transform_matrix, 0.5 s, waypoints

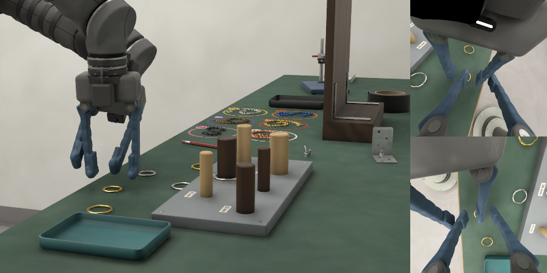R 425 -403 37, 1 5 -100, 98 -17 0, 55. L 396 -390 48, -21 -73 -65, -98 17 12, 50. Camera 533 -1522 332, 4 98 -21, 100 -4 0
right matrix: 0.173 0.985 0.012 0.425 0.984 -0.173 0.051 -0.403 0.052 0.003 -0.999 0.037; gripper: 0.055
left matrix: -0.020 -0.977 -0.210 0.396 -0.663 0.171 -0.729 -0.390 0.748 0.125 -0.652 0.048; gripper: 0.050

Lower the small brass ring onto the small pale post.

right matrix: 0.173 0.985 0.012 0.425 0.983 -0.174 0.054 -0.402 0.056 0.002 -0.998 0.022; gripper: 0.044
left matrix: -0.020 -0.978 -0.209 0.396 -0.663 0.169 -0.729 -0.393 0.748 0.124 -0.652 0.032
